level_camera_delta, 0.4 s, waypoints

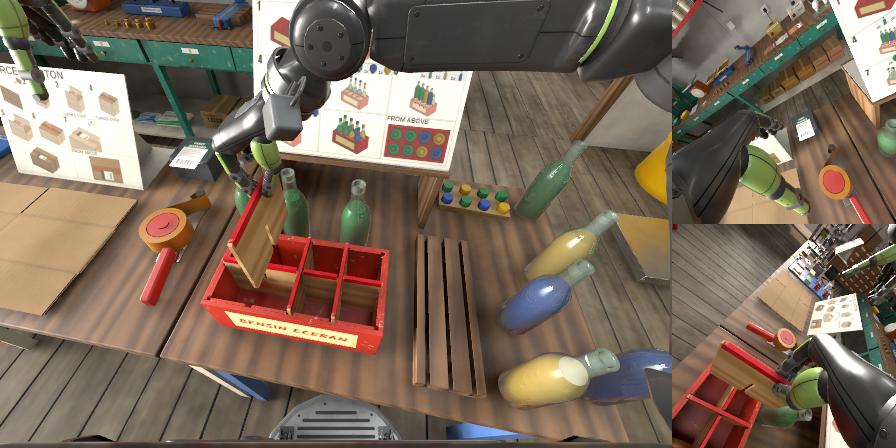R -106 284 287, 1 100 0, -98 1 18, 0, tips 15 38 124, 22 53 126, 6 53 125, -10 43 56, -22 42 51. L -385 185 424, 0 100 0, 1 0 -100, 96, tips 15 12 123, 21 -106 124, 4 -106 125, -13 -107 122, -28 -104 102. Base. Head 0 52. Camera 600, 0 79 62, 100 0 0

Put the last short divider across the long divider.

R473540508500500501499t502523491i498487495m499490495r500500500l500500500 L501499500 E500500
